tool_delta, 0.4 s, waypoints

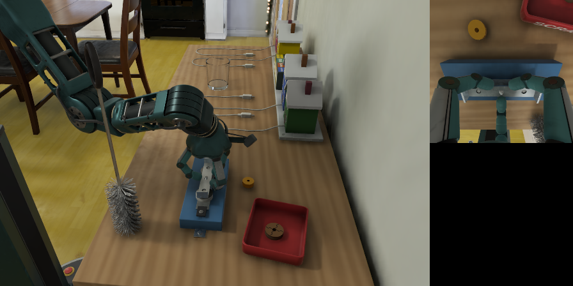R -17 538 627, 0 100 0, -58 0 -81, 31, tips 0 -23 135, 20 11 135, -22 13 136. Base. Camera 584, 0 57 82, 100 1 0

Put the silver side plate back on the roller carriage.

R500500505501500499485t500501500i498499499m504498498 B500500500
